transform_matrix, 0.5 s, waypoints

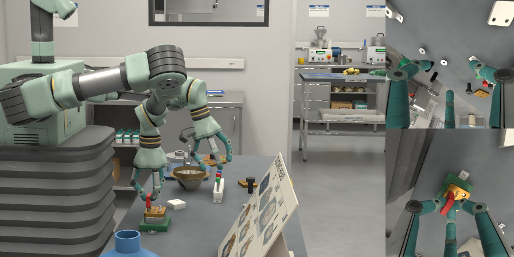R 325 4 89, 0 0 -100, 100 -1 0, 5, tips 0 -16 145, 5 6 142, -5 6 141. L 505 179 150, 33 -3 -94, -90 28 -32, 80, tips 0 49 146, 41 -24 146, -42 -24 146. Base. Camera 598 -1618 600, -9 98 -19, 100 9 0
right matrix: 0.006 1.000 -0.003 0.325 1.000 -0.006 0.002 0.004 0.002 -0.003 -1.000 0.089; gripper: 0.005; thumb: 0.000 -0.016 0.145; index: 0.005 0.006 0.142; middle: -0.005 0.006 0.141
left matrix: -0.274 -0.904 0.328 0.505 -0.959 0.281 -0.026 0.179 -0.069 -0.321 -0.944 0.150; gripper: 0.080; thumb: 0.000 0.049 0.146; index: 0.041 -0.024 0.146; middle: -0.042 -0.024 0.146
base: 0.000 0.000 0.000

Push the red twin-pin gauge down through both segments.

right matrix: 0.007 1.000 -0.003 0.325 1.000 -0.007 0.002 0.004 0.002 -0.003 -1.000 0.073; gripper: 0.021; thumb: 0.000 0.011 0.127; index: -0.019 -0.011 0.119; middle: 0.019 -0.011 0.119
left matrix: -0.274 -0.904 0.328 0.505 -0.959 0.282 -0.024 0.179 -0.071 -0.321 -0.944 0.150
